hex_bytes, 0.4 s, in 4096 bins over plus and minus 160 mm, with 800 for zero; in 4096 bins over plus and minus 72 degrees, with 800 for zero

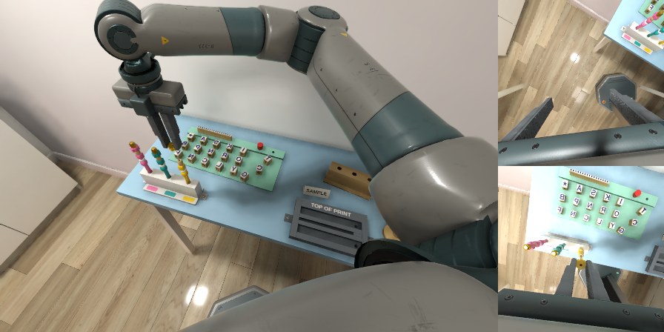R -197 392 370, 0 100 0, 98 0 -22, 21. L -554 262 114, 0 100 0, 94 0 35, 128. Base. Camera 651, 0 80 60, 100 0 0

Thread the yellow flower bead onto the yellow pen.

80B80A94A800800800E14800800800800800800000800800800
